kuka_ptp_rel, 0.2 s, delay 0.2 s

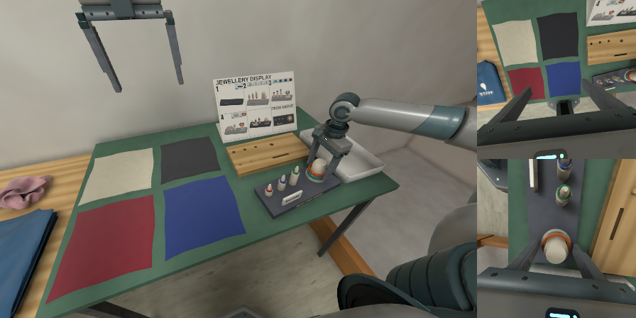R joints 95 79 -101 114 88 -84 -55, 481 -490 59, 0 0 -100, 100 1 0, 83. L joints 129 10 -105 71 -52 97 -122, 612 16 410, 0 0 -100, 0 -100 0, 128. Torso joints 686. Base. Head -20 43. Camera 133 -31 566, 68 -25 -68, -34 -94 0

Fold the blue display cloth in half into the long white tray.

R: PTP_REL {A1 0.87, A2 0.23, A3 0.74, A4 0.28, A5 0.76, A6 -1.41, A7 -0.02}
L: PTP_REL {A1 0.11, A2 0.54, A3 -0.52, A4 1.62, A5 0.20, A6 -0.97, A7 3.05}
L: GRIP(121.0)
